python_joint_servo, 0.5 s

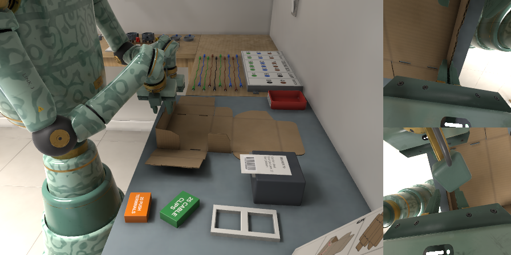R joints 19 8 -45 112 73 -115 5, 324 35 94, 2 46 -89, 100 -3 1, 33. L joints 16 21 -40 115 80 -140 9, 326 138 47, 0 -1 -100, -100 4 0, 3. Torso joints 438. Base. Camera 506 -801 518, -9 86 -50, 100 10 -2
right.servo_j([0.332, 0.147, -0.783, 1.960, 1.273, -2.004, 0.093])
right.gripper.move(0.033)
left.servo_j([0.277, 0.372, -0.698, 2.010, 1.405, -2.450, 0.165])
left.gripper.move(0.003)
torso.move(0.438)
base.move(0.000, 0.000, 0.000)

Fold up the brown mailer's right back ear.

right.servo_j([0.294, 0.080, -0.832, 1.751, 1.058, -1.742, -0.104])
right.gripper.move(0.030)
left.servo_j([0.281, 0.369, -0.703, 2.003, 1.408, -2.460, 0.174])
left.gripper.move(0.000)
